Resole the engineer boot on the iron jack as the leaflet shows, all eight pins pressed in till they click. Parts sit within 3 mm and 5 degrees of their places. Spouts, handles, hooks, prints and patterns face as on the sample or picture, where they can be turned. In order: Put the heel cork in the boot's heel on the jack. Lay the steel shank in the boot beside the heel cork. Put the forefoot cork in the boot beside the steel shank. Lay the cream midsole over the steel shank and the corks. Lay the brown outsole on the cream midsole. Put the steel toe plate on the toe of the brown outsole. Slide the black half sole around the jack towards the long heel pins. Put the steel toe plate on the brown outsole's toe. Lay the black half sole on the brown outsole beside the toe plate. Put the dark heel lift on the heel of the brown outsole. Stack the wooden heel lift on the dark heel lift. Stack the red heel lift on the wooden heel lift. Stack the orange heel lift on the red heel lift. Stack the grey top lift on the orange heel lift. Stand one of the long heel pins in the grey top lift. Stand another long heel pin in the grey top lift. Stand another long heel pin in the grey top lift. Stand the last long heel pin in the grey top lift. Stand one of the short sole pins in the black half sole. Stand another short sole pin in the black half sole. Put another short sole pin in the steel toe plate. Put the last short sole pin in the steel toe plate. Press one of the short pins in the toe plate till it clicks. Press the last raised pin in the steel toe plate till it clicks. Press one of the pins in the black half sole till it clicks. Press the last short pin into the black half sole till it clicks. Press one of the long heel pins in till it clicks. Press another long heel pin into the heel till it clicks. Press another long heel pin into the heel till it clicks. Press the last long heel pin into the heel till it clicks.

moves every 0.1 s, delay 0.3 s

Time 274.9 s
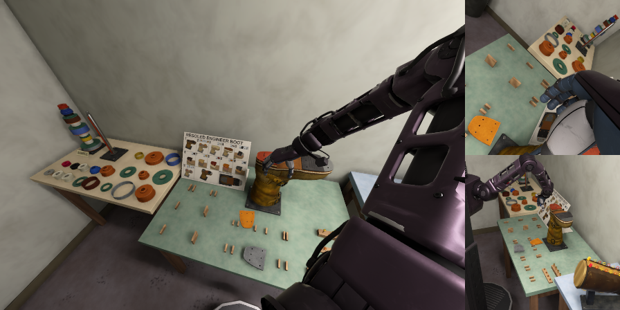C541 R536601337501600499403502523068t512499604i518580605m504579605r489580603l476581589e568506293

B523544480
B526549477
B528553475
B530558474
B531559473
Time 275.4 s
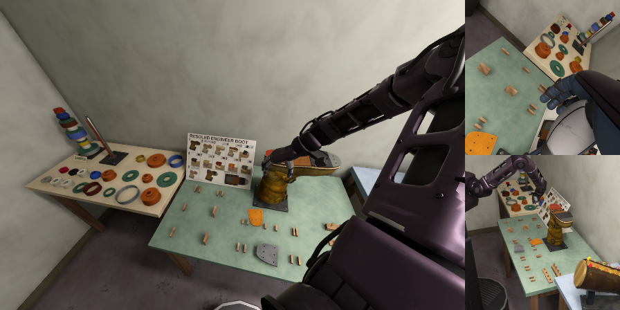C541 R535600337502600499403502523068t512499604i518580605m504579605r489580603l476581589e570506293

B531558473
B531557473
B529555474
B527552476
B523545479
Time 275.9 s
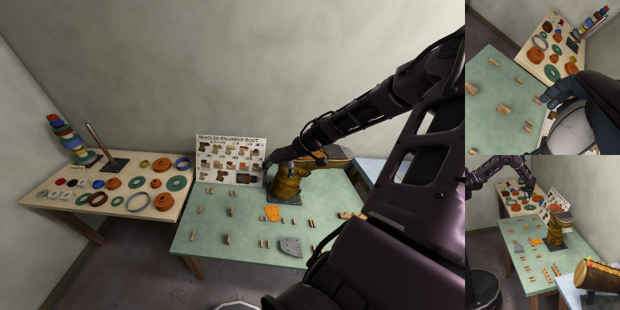C541 R536601337502600499403502523068t512499604i518580605m504579605r489580603l476581589e572506294

R500500499 B520538482
B516531486
B511523490
B506513494
hold
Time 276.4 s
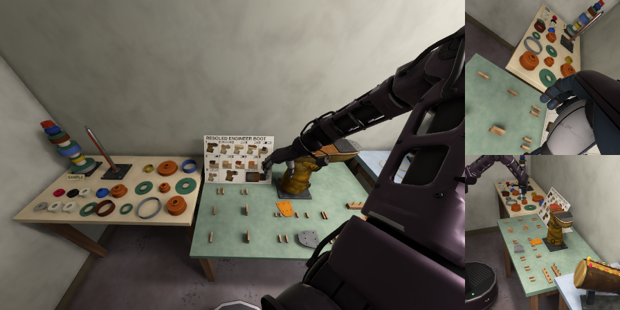C541 R537601337502600499403502523068t512499604i518580605m504579605r489580603l476581589e571507293

hold
hold
hold
hold
hold
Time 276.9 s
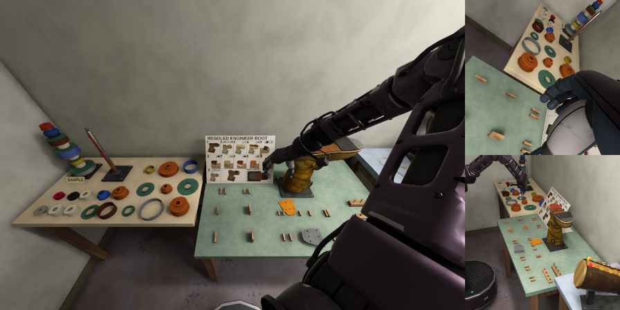C541 R536601337501600499403502523068t512499604i518580605m504579605r489580603l476581589e568507293

hold
hold
hold
Rt500499500i499502500m500493499r500497500
Rt500495500i497504500m500477491r500480496l501490503
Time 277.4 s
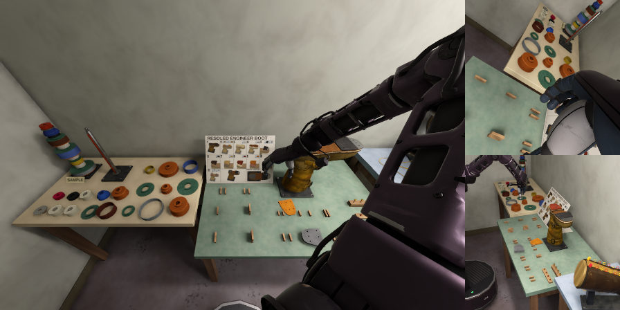C541 R536601337502600499403502523068t512499604i518580605m504579605r489580603l476581589e568507293

Rt500492499i496505500m501462473r501459479l504466499
Rt500492499i496506499m501466461r502460463l507452479
Ri498505499m502481468r502475461l505463460
Rm501495483l502486465
Rm500499494l499500479
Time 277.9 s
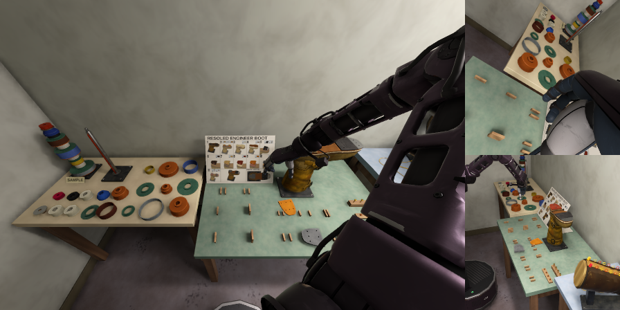C541 R536601337502600499403502523060t512493604i514585605m504547588r490548591l479558592e568507293

Rm500500498l500502494
R501501500500501500500r500500496l500500497
R506507500500504500500
R511513501500509501500
R515518502500514502500
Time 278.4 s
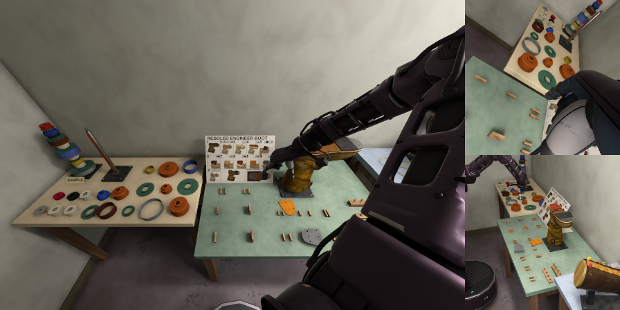C541 R536601337502600499403502523060t512490603i513589604m505537563r492533559l482533551e568507293

R516520503501517503500
R515521503501518503500
R513520502500519503500
R510519502500519502500
R509519503501519502500
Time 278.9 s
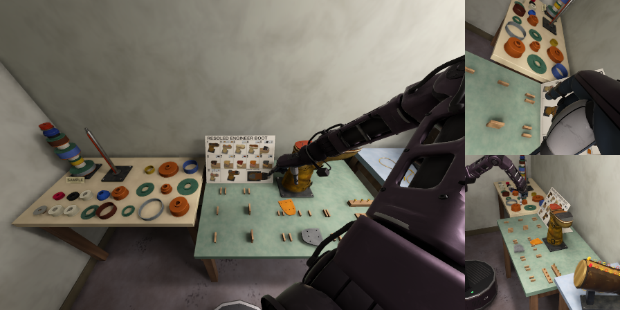C541 R543609338498600499410498543060t512490603i513589604m505537563r492533555l482533550e575513292

R509518504501519503500
R508517504501519503500
R508517503501519503500
R507516503500519502500
R506516503500519502500
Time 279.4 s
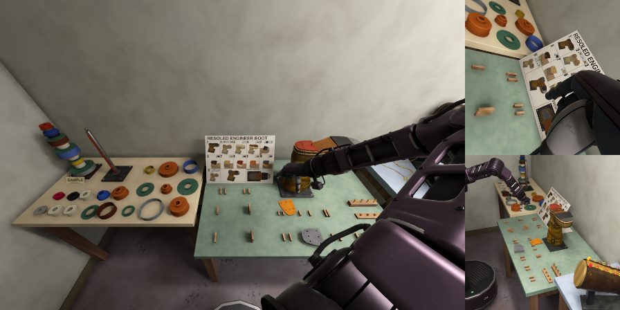C541 R549619340492600502430494571060t512490603i513589604m505537563r492533555l482533550e587524287

R506516504501520502500
R505516504501519503500
R505515504501519503500
R505515505501520502500
R505515505501519502500
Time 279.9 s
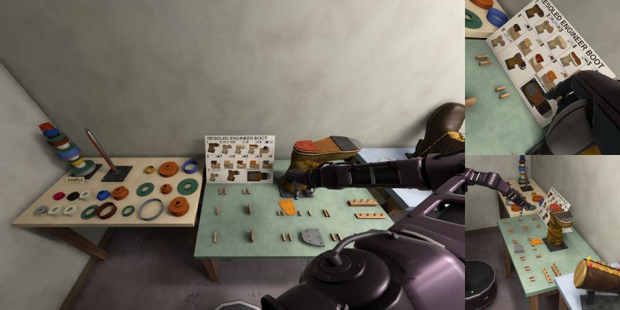C541 R552628342489599506459490591060t512490603i513589604m505537563r492533555l482533550e597541279

R505515505500519503500
R505515505500519503500
R505514505500520502500
R505514505501520502500
R505515505501519502500
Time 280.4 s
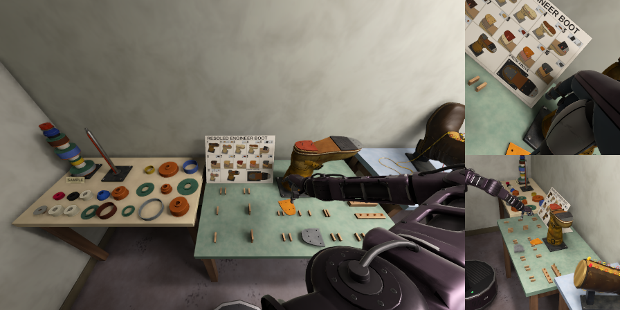C541 R555636345486599511493488599060t512490603i513589604m505537563r492533555l482533550e598552279

R505515505500519502500
R505515505500519502500
R504515506500520502500
R505515506500519502500
R505515506500519502500
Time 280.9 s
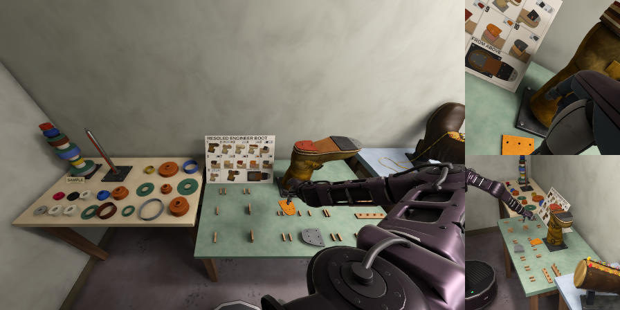C541 R559644348487598516528488595060t512490603i513589604m505537563r492533555l482533550e595557285

R505515507500519502500
R504516507500520502500
R504516507499520503500
R505516508499519503500
R506516509500519502500
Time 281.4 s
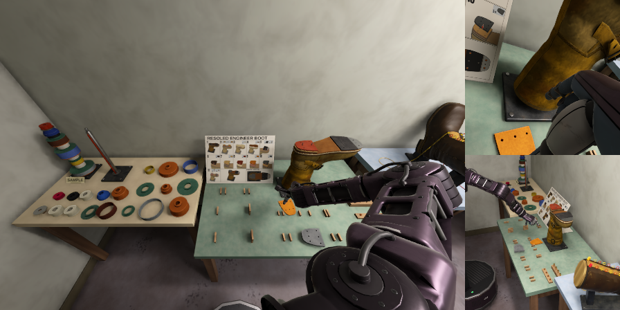C541 R562652352489597520559490580060t512490603i513589604m505537563r492533555l482533550e590563293

R505517509500519502500
R505518510500519502500
R506519510500519502500
R506520511500519503500
R506521512500519503500
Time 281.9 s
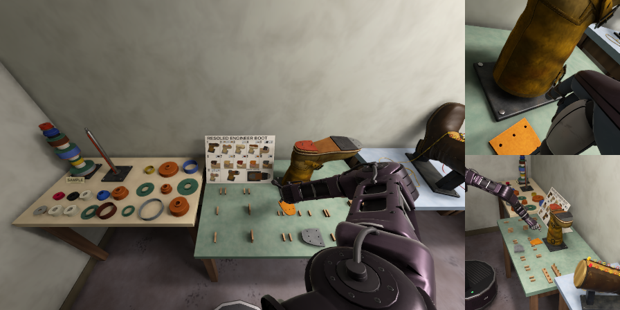C541 R565661356491597523583494555060t512490603i513589604m505537563r492533555l482533550e582570300

R505522511500518502500
R504522509500515501500
R502521504500509501500e479517507
R500517501501504501500
R499509500
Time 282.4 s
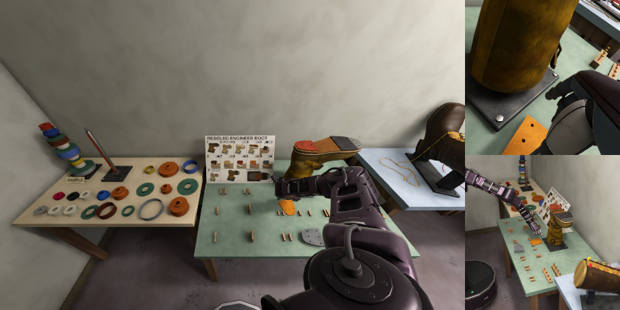C541 R568672362495597525597499524060t512490603i513589604m505537563r492533555l482533550e572580306

hold
hold
R500508500500500499500
R500516500
R500517500499500499500
